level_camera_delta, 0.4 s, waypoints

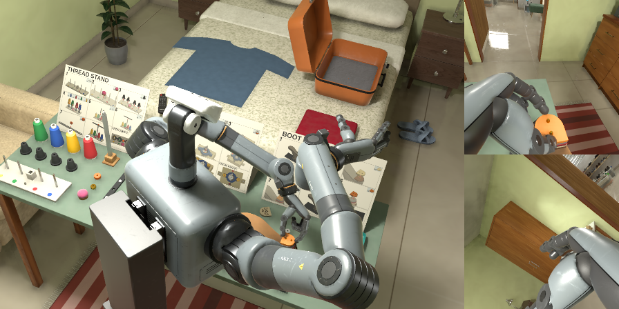R 383 787 972, 25 -4 97, 97 2 -25, 96, tips 17 -13 122, 29 106 123, 6 107 125, -18 107 121. L 269 1287 990, -30 75 -59, -95 -15 29, 18, tips 17 -23 123, 26 -71 125, 6 -44 74, -13 -40 67. Base. Camera 1498, 4 69 73, 100 -6 0

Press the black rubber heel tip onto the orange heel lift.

R501500500 L500497500501500500501t500500500i500501500m500500500r500500500 B500500500
